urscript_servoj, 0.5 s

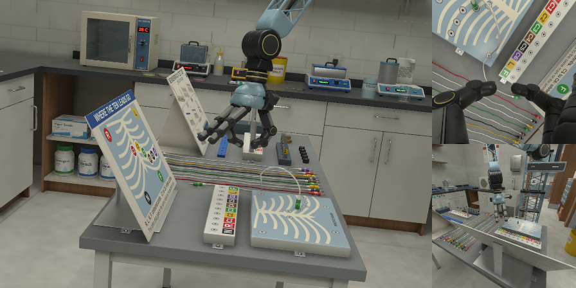R joints 62 73 39 105 -71 30 3, 600 -262 949, 7 15 -99, 94 33 12, 24, tips 0 -25 158, 30 124 157, 0 23 160, -30 125 157. Torso joints 829. Camera 908 1138 1298, -15 -96 -24, -99 13 9
servoj([1.0799, 1.2727, 0.6871, 1.8401, -1.2430, 0.5289, 0.0473])
rq_move(214)
set_thumb([0.000, -0.025, 0.158])
set_index([0.030, 0.124, 0.157])
set_middle([0.000, 0.023, 0.160])
set_ring([-0.030, 0.125, 0.157])
set_torso([0.829])

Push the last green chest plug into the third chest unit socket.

servoj([1.0863, 1.4123, 0.8033, 1.5770, -1.2466, 0.7332, -0.7673])
rq_move(213)
set_ring([-0.030, 0.124, 0.157])
